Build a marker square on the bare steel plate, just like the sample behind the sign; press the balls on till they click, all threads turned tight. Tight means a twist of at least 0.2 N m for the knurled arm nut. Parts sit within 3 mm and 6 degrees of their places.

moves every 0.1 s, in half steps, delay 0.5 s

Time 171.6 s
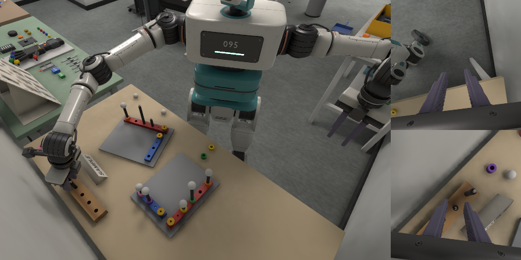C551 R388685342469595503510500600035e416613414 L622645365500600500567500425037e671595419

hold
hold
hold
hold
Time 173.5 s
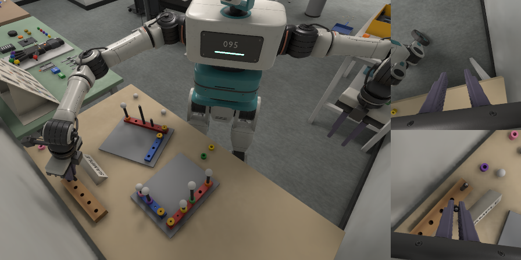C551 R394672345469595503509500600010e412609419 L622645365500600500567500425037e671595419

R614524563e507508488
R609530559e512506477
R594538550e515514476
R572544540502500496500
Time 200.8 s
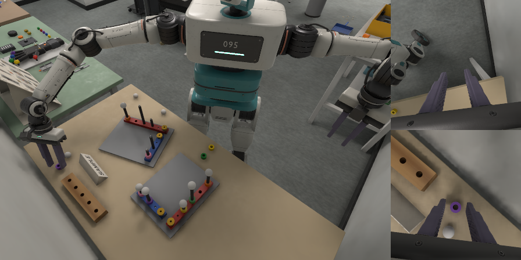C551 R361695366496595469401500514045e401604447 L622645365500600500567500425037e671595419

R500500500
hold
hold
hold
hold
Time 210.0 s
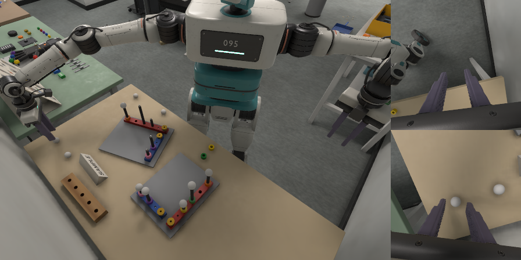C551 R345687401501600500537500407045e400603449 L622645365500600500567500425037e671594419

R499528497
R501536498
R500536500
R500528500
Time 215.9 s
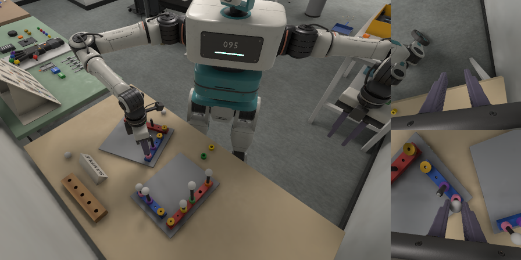C551 R453680377500600500535500406025e404602433 L622645365500600500567500425037e671596419

R496534505
R495538507
R495540507
R497538507
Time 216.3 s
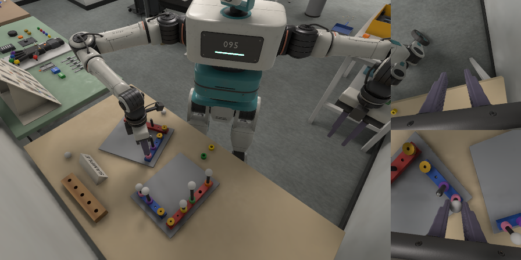C551 R453681377500600499535499406025e404602433 L622645365500600500567500425037e671596419

R497528507
R498518505
R497510503
R497504503
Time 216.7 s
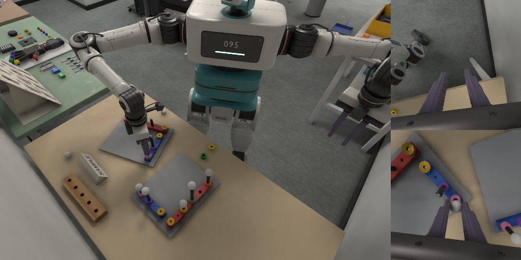C551 R453681377500600499535499406025e404602434 L622645365500600500567500425037e671596419

hold
R499504502
hold
hold
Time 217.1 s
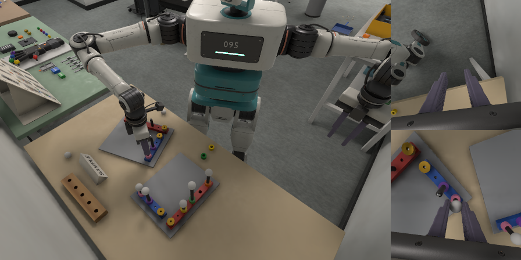C551 R453681377500600499535499406025e404602434 L622645365500600500567500425037e671596419

R499504502502502501512
hold
hold
hold
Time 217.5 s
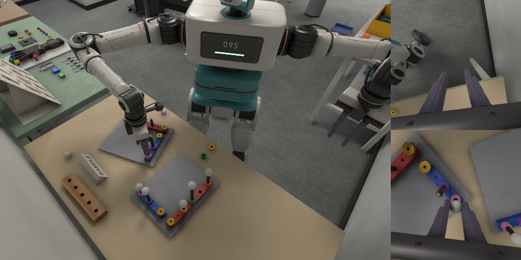C551 R453681377500600499535499406025e404602434 L622645365500600500567500425037e671596419

hold
hold
hold
hold
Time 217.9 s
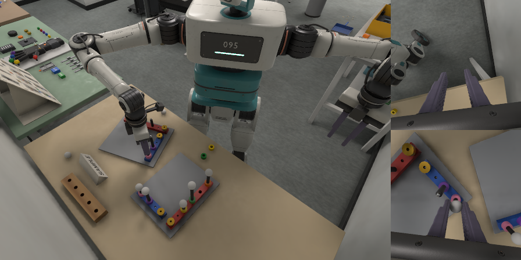C551 R453681377500600500534500406025e404602433 L622645365500600500567500425037e671596419

R498488499
R498472499
R497456501
R491448500500498500508
R467458501
R438474501
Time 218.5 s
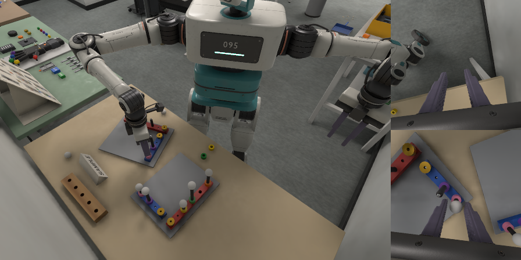C551 R453681378500600500534500406037e404602433 L622645365500600500567500425037e671596419

R411486504
R391494504
R385502504
R382508505e492496547
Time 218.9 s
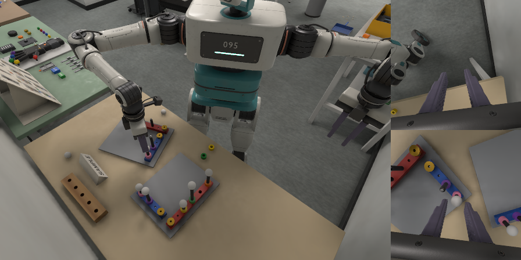C551 R452672377500600500535500406037e404599434 L622645365500600500567500425037e671596419

R382512505500498500500e495494535
R383514503
R383518503
R383520503
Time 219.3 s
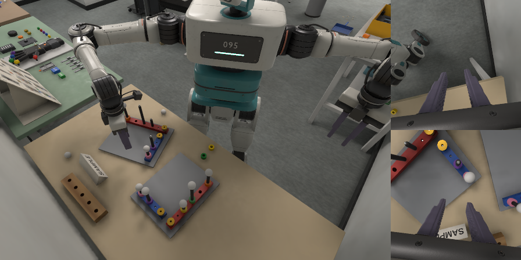C551 R434668378500600500535500406045e401598446 L622645365500600500567500425037e671596419

R383524503
R385528502499498502500
R394534502
R408538501
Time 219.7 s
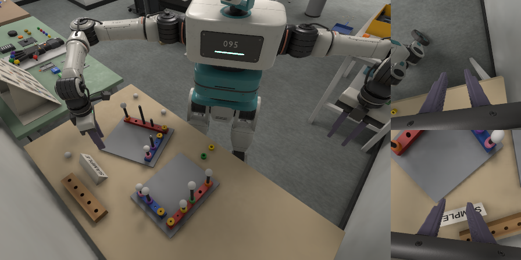C551 R408671379501600500536500407045e400598454 L622645365500600500567500425037e671595419

R432542501
R459544499
R481538498
R496528498
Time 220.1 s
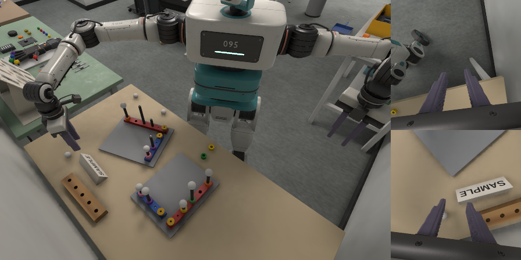C551 R382676380501600500536500407045e400599452 L622645365500600500567500425037e671595419

R500514500
R501504498
hold
hold
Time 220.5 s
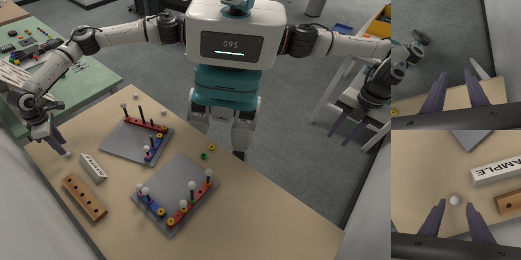C551 R366685381501600500537500407045e401602445 L622645365500600500567500425037e671595419

hold
hold
R499514502
R499528502e501502492
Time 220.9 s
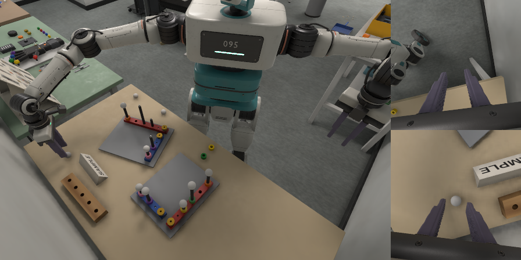C551 R365689381501600500537500407045e401604444 L622645365500600500567500425037e671595419

R500536500
R501536498
R499530502
R499518502
R500508500
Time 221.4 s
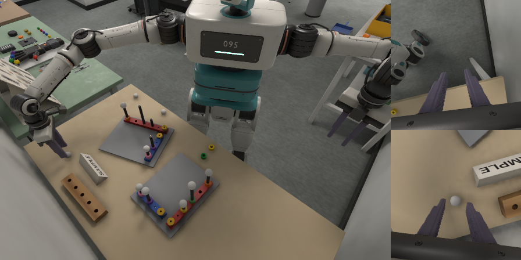C551 R365690381500600500537500407045e401604444 L622645365500600500567500425037e671595419

hold
hold
R500500500499500502460
R500500500499500502460
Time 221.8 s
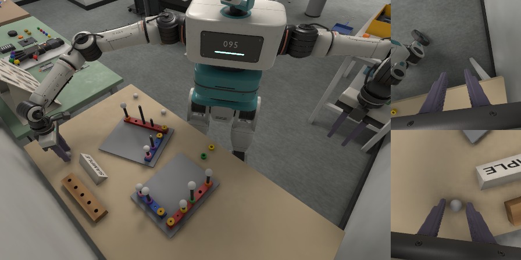C551 R365697381500600500537500407045e402606442 L622645365500600500567500425037e671595419

R500500500500500500460
R500500500501500498463
hold
hold
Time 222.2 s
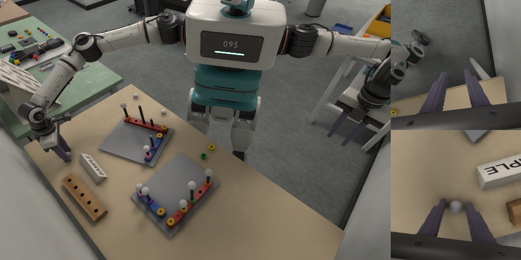C551 R365698381500600500537500407045e402606442 L622645365500600500567500425037e671595419

hold
hold
hold
hold
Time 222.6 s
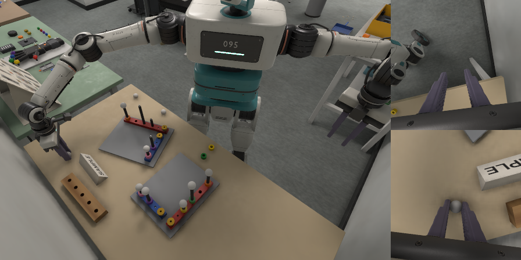C551 R365698381500600500537500407025e402606442 L622645365500600500567500425037e671595419

R500486500
R500470500
R500446500
R504428500
R517430501
R536442503
R567450506
R594454509
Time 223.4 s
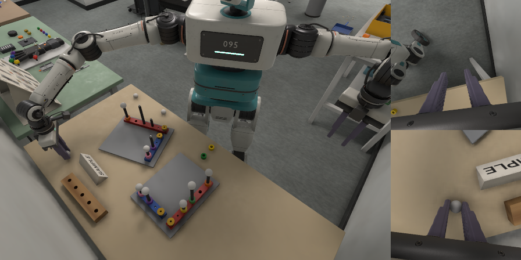C551 R365695381500600500537500407025e402605443 L622645365500600500567500425037e671595419

R610460509
R617464508
R619470509501502498500
R619472509
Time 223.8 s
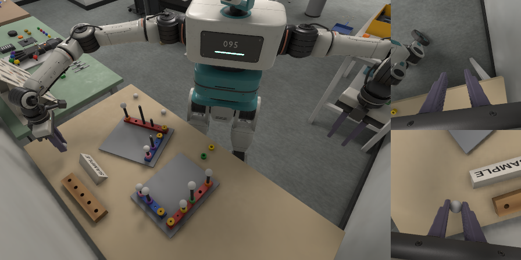C551 R369681381500600500537500407025e400600449 L622645365500600500567500425037e671595419

R620474509
R622478510
R622482510502502496500e501492474 Le498500499
R623486508
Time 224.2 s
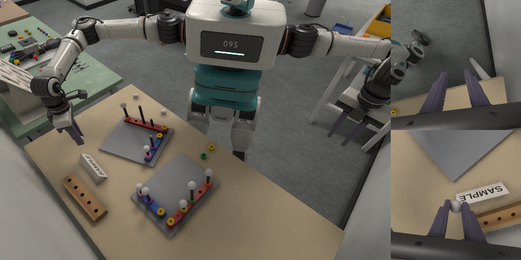C551 R392671383499600500537500407025e399598458 L622645365500600500567500425037e671595419

R621490508
R616498510
R601506509
R580512507
